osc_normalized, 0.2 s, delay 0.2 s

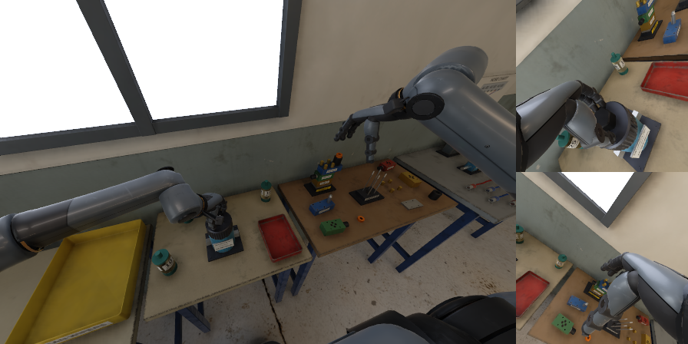R 450 -406 430, 0 0 -100, 100 0 0, 96, tips 17 -13 122, 29 106 123, 6 107 125, -18 107 121. L 515 5 177, 1 0 -100, -87 49 0, 52, tips 17 -13 124, 27 -81 125, 6 -81 124, -16 -81 121. Base. Camera 132 -25 687, 73 -22 -64, -29 -96 0

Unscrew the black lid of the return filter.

[0.000, 0.000, 0.000, 0.000, 0.000, 0.000, -1.00, 0.000, 0.000, 0.000, 0.000, 0.000, 0.000, 0.000, 0.000, 0.000, 0.000, 0.000, 0.000, 0.000, 0.000, 0.000, 0.000, 0.000, 0.000, 0.29, 0.000, -0.058, 0.000, -0.006, 0.055, 0.000, 0.000, 0.055, 0.000, 0.008, 0.054, 0.000, 0.000, 0.000, 0.000]
